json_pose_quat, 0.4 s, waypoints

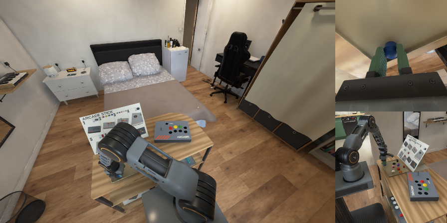R 382 314 37, -1 -1 -100, -38 -93 1, 23. Base. Camera 16 133 817, 68 -30 -67, -40 -92 0
{"arm": {"position": [0.382, 0.314, 0.037], "rotation": [0.004, 0.981, -0.193, -0.002], "gripper": 0.023}, "base": [0.000, 0.000, 0.000]}

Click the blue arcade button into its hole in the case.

{"arm": {"position": [0.418, 0.176, 0.073], "rotation": [0.005, 0.981, -0.193, -0.003], "gripper": 0.000}}
